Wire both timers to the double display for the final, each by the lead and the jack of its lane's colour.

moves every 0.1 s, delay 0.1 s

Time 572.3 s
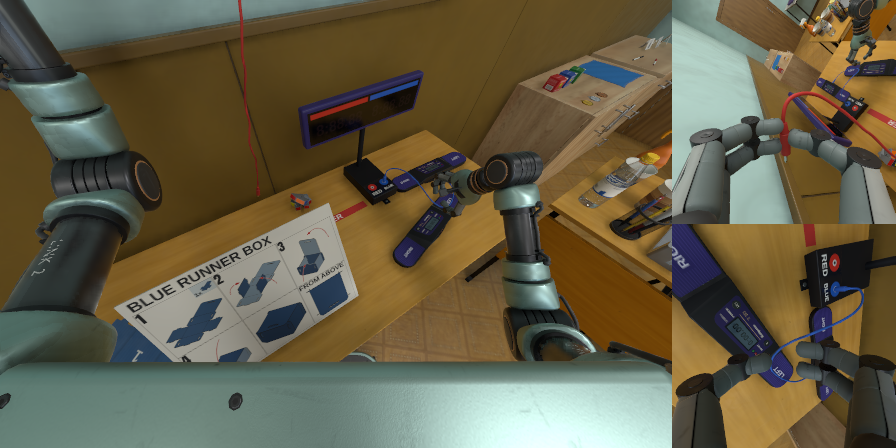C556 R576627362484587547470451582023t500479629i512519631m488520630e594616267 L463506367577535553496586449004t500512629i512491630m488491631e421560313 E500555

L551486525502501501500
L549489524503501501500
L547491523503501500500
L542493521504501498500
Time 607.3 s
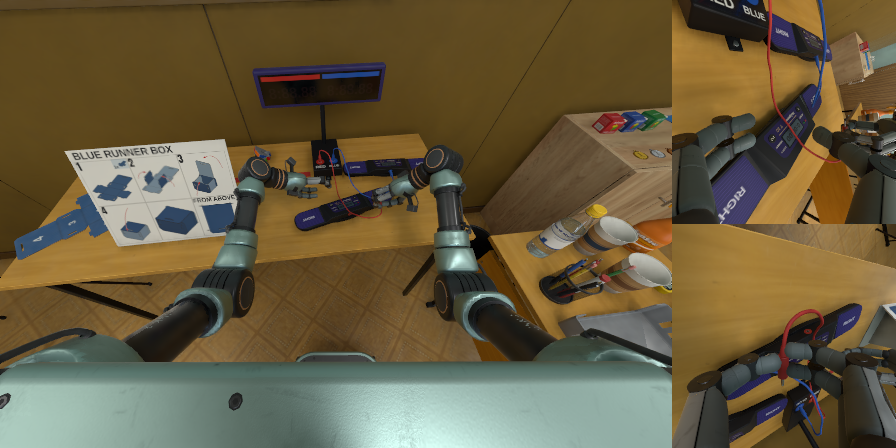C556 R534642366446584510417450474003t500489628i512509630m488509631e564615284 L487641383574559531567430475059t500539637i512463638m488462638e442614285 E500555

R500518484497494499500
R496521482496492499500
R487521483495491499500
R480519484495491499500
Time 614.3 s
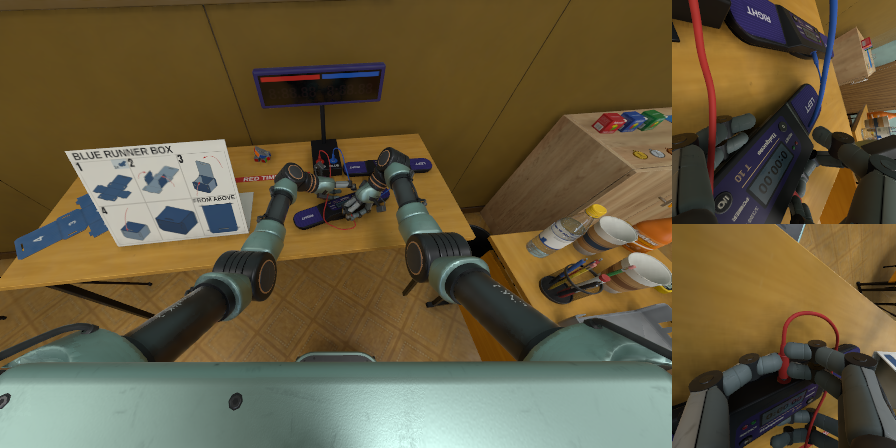C556 R511657366452585478426447459002t500489629i512508630m488509631e548598300 L508650389574559532567431471063t500539637i512463638m488454639e454607291 E500555

R496495507 Lm500518497
Lm500520497
L505504490m500522496
Lm500523496
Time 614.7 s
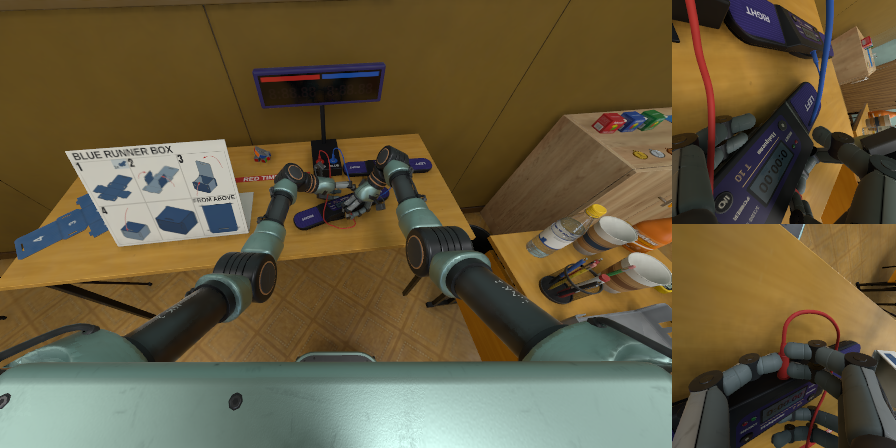C556 R511657366452585477425447460002t500490629i512508630m488509631e548597301 L508650389574559533567432470063t500539637i512463638m488454639e454607291 E500555

R497496503 L505504491m500524495
R499497499 L505503492m500525495
R501497495 L504503493m500526494
R502497492 L504501494m500525494
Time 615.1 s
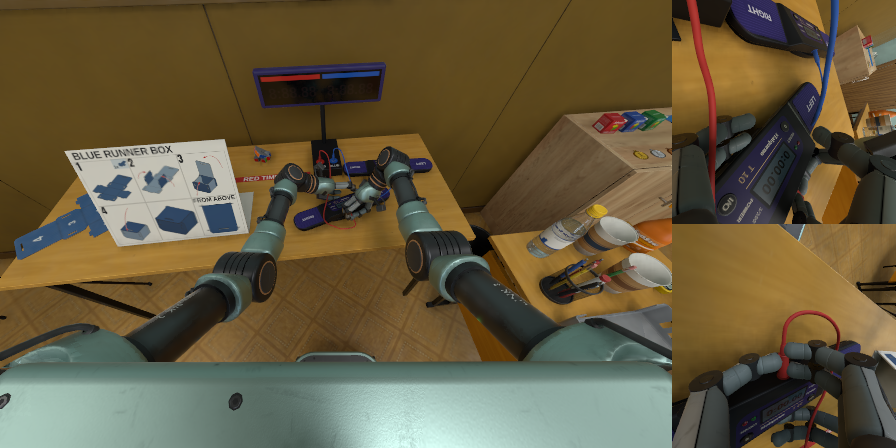C556 R512657365452585478425447460002t500489629i512508630m488509631e548600298 L508651388574559532567431471060t500539637i512463638m488461638e454606291 E500555

R502497491 L503499496
R503498490 L502498498
R503499491 Lm500512497
Lm500505499
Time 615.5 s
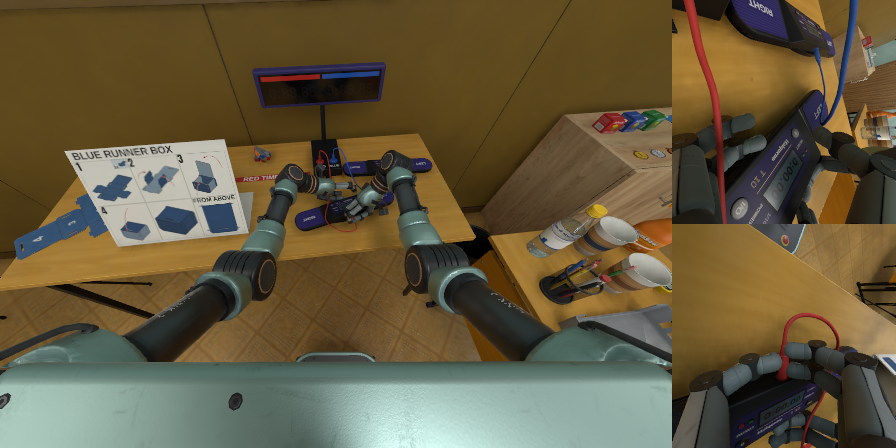C556 R513657361452585479425447459002t500489630i512508630m488508631e548605294 L509651388575559531566430473051t500539637i512463638m488479634e454606292 E500555

R500498497t500518487i500485491m500484490 L500499499m500490503
Lm500484504
Lm500485504
Lt500499500m500490502
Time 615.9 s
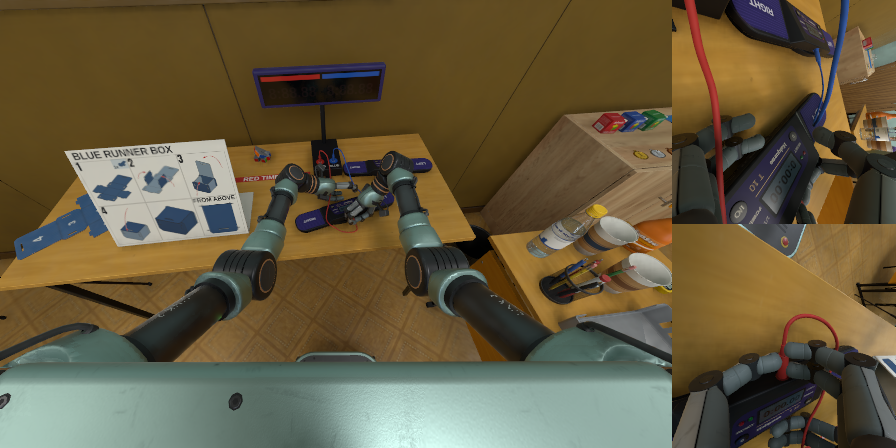C556 R513657361452585478425447460002t500489630i512508630m488508631e548605294 L509651388575559531566430473057t500539637i512463638m488467637e454606292 E500555

hold
hold
L499498499t500501500
Rt500517487 L499497499
Rt500512491i500491494m500490493
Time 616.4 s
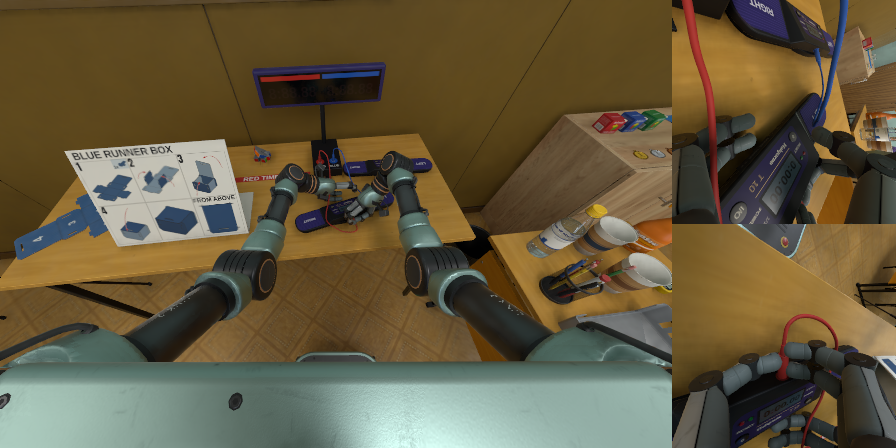C556 R513657361452585478425447460002t500489630i512508630m488508631e548605294 L509651389575559531566430474059t500538637i512463638m488462638e454606292 E500555

Rt500500497i500502498m500501497
Rt500492501i500509500m500509499
Rt500491502i500511501m500510500
Rt500491502m500509501
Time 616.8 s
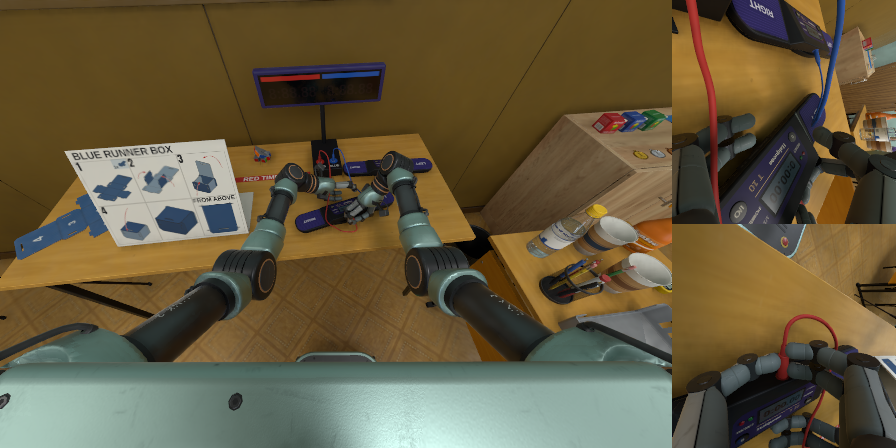C556 R513657361452585478426447459010t500485629i512513630m488513630e548605294 L509651389575559531566430474059t500539637i512463638m488462638e454606292 E500555

Rt500496500i500504501m500504501
Rt500499499i500501500m500501500
Rt500501499
hold
R501497499 L499499498
R508487500501500500500 L494498499
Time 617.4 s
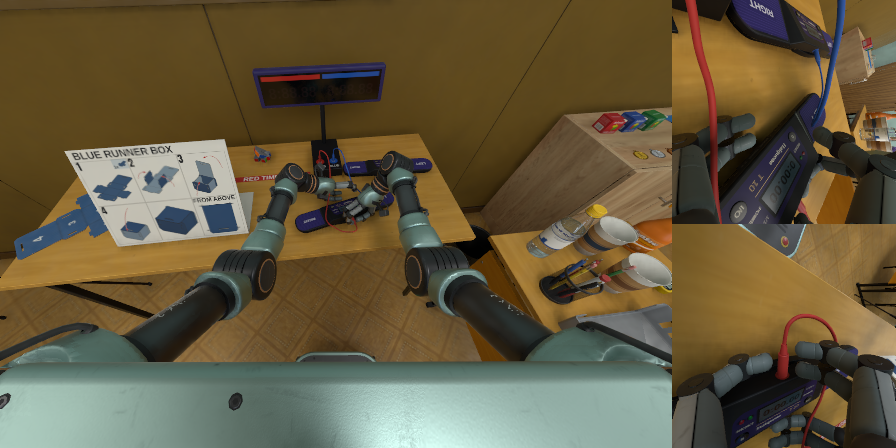C556 R513657361452585478426447459021t500480629i512519631m488519631e548605294 L509651389575559531566430474059t500539637i512463638m488462638e454606292 E500555

R515475501504500500500 L489498499
R519471497509500501500 L485497497
R520473490513500501500 L483498495
R521474485516500501500t500497500i500503500m500503500 L480498494
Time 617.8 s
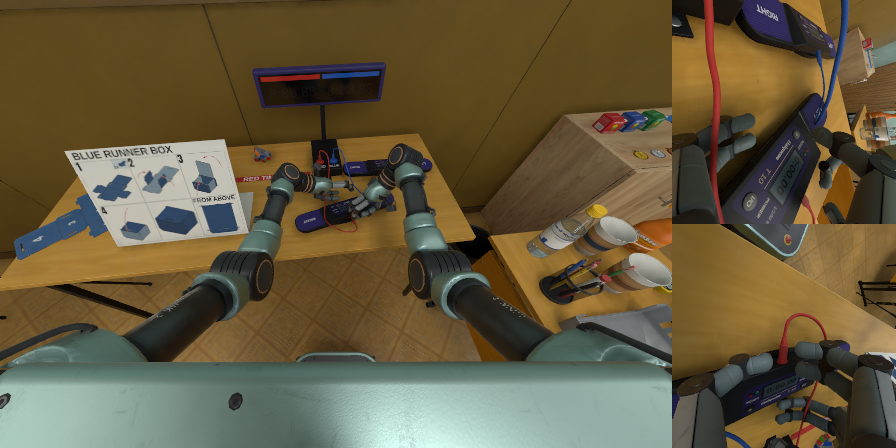C556 R519647361451586486426450455021t500480629i512519631m488519631e552611288 L504651388575559531566430474059t500539637i512463638m488462638e451608290 E500555

R522474482518500500500t500493500i500507500m500507500 L477497491
R523474478519500500500t500494500i500506500m500506500 L471498489
R523475478518500499500 L468496487
R519477483514500500500 L467492486
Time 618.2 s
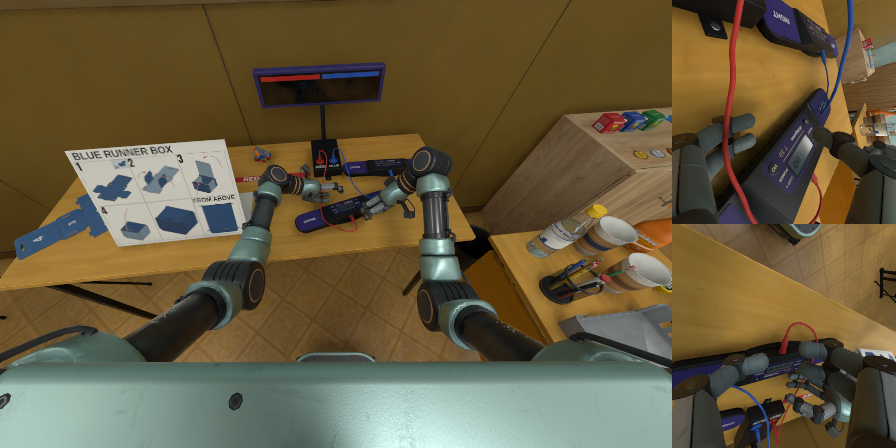C556 R528637354451587509426464444033t500475629i512524631m488524631e559621275 L493650385575559531566430474059t500539637i512463638m488462638e445613286 E500555

R513483490508500500500 L470485485
R505492496503500500500 L477476485
R501497499 L485468483
L493462480
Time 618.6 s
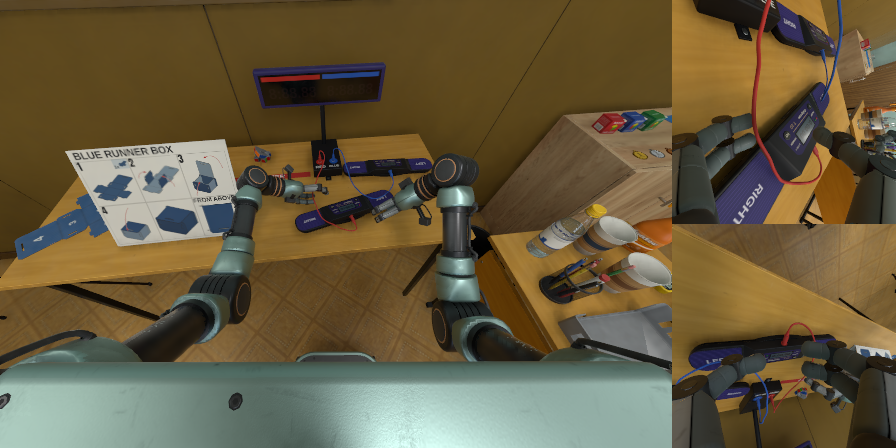C556 R533632351451585518425470441034t500474629i512525631m488525631e563622272 L482643379575559531566430474059t500539637i512463638m488462638e439617281 E500555

L502462476
L508464474
L510471475
L510479479
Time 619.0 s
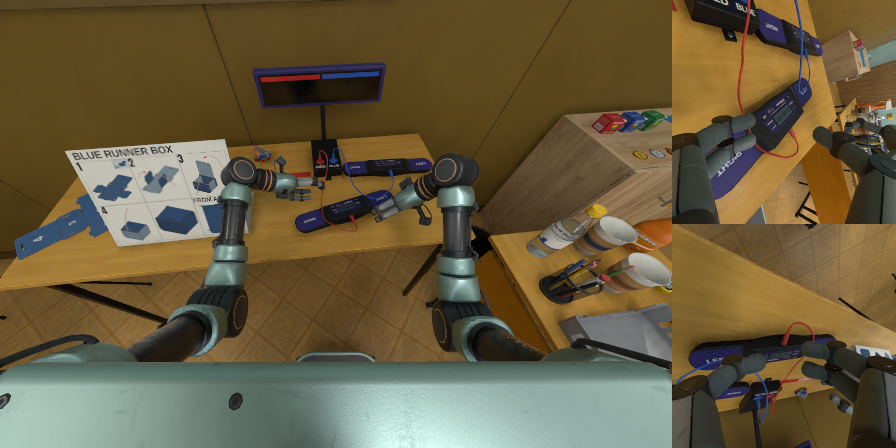C556 R533632351451585518425470441034t500474629i512525631m488525631e563622272 L483628370575559532566430474059t500539637i512463638m488462638e441620275 E500555

L507488486
L504495493
hold
hold
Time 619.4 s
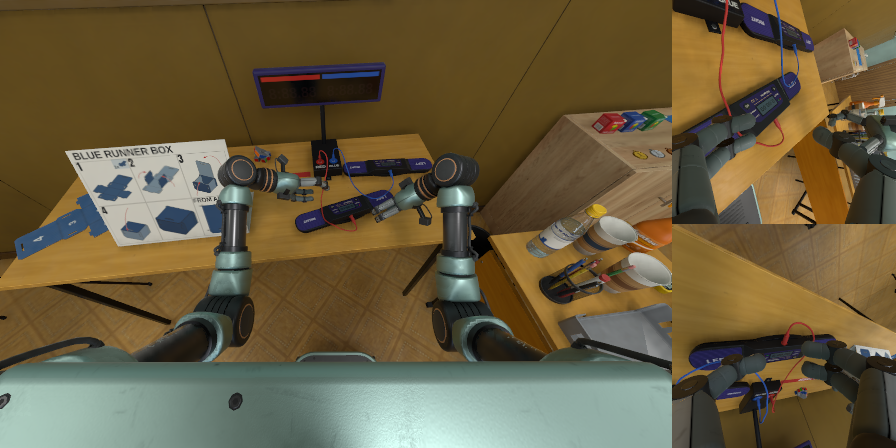C556 R533632351451585518425470441034t500474629i512525631m488525631e563622272 L486624365575559531566430474059t500539637i512463638m488462638e443621274 E500555

hold
hold
hold
hold
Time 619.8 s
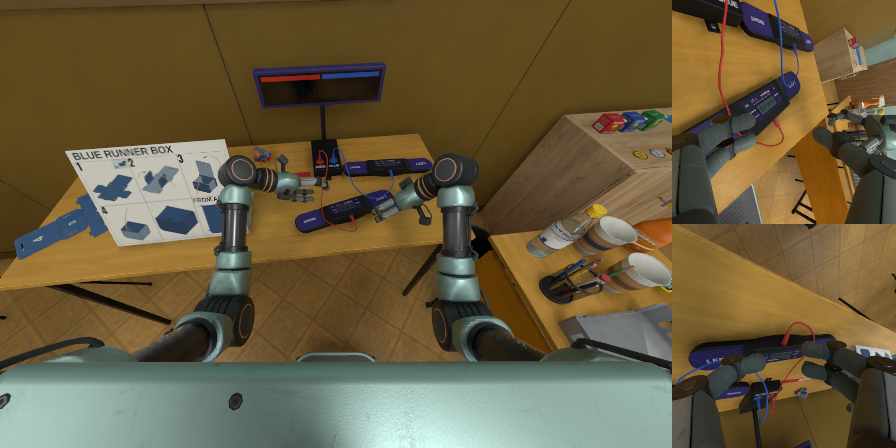C556 R533632351451585518425470441034t500474629i512525631m488525631e563622272 L486624365575559531566430474059t500539637i512463638m488462638e443621274 E500555

hold
hold
hold
hold
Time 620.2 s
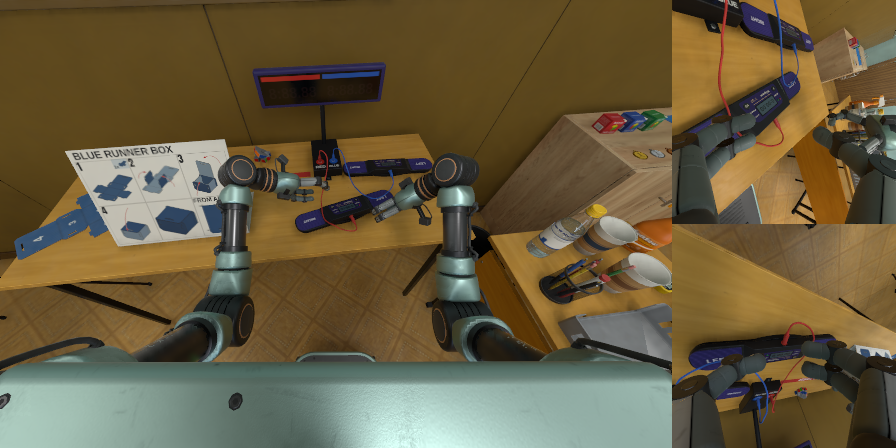C556 R533632351451585518425470441034t500474629i512525631m488525631e563622272 L486624365575559531566430474059t500539637i512463638m488462638e442621274 E500555

done
